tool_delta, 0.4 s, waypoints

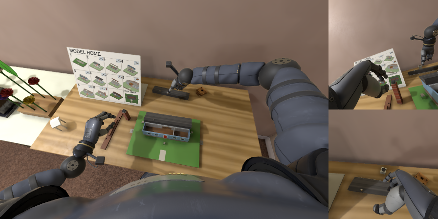R 44 603 507, -48 88 -3, 46 28 84, 48, tips 15 4 124, 15 90 126, 6 43 74, -10 40 66, -22 39 60. L -244 527 253, 34 67 66, 9 67 -74, 15, tips 15 -32 125, 24 -62 126, 6 -62 126, -10 -40 66, -21 -39 59. Base. Camera 1479, 0 86 51, 100 0 0

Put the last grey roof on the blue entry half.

R501526516513499479501t500500500i500500500m500500500r500500500l500500499 L500500500500500500501t500500500m500499500r500500500l499500500
